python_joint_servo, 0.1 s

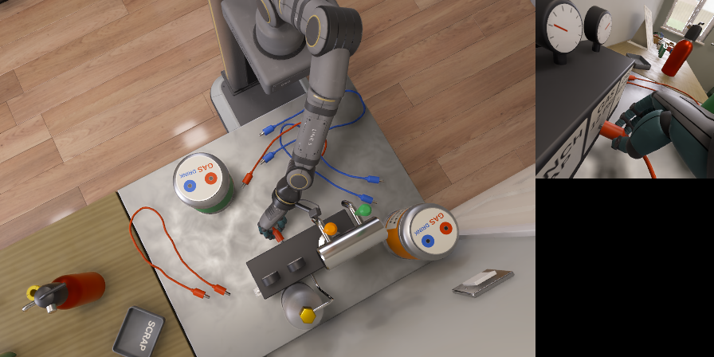R joints -4 44 -31 103 -60 12 142, 526 -259 66, 43 -1 -90, -1 -100 0, 10, tips 9 26 104, 18 50 105, 2 47 106. Torso joints 549. Base. Camera 553 -295 1146, -15 8 -99, 46 89 0
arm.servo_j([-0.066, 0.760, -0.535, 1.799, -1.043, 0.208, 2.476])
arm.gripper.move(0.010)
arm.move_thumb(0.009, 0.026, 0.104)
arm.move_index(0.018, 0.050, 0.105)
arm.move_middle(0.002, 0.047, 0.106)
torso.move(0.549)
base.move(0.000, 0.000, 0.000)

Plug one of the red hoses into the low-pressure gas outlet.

arm.servo_j([-0.056, 0.780, -0.505, 1.755, -1.030, 0.217, 2.466])
arm.gripper.move(0.000)
arm.move_thumb(0.018, 0.065, 0.082)
arm.move_index(0.016, 0.024, 0.091)
arm.move_middle(0.004, 0.030, 0.097)
